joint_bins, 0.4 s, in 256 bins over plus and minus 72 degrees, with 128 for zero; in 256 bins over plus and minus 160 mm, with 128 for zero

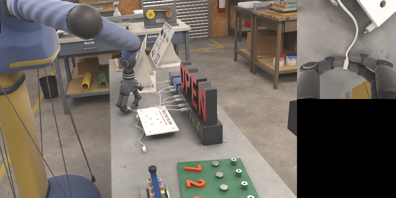R joints 83 57 -112 122 -66 -13 -73, 534 -309 3, -6 6 -100, -71 -70 0, 10, tips 0 -17 159, 15 16 159, -15 14 160. Torso joints 852. Base. Camera 496 -1861 673, 8 93 -37, 99 -12 -8

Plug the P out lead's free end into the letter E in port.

128 128 128 128 128 128 128 0 128 131 126 128 126 127 128 125 126 128 128 128 128
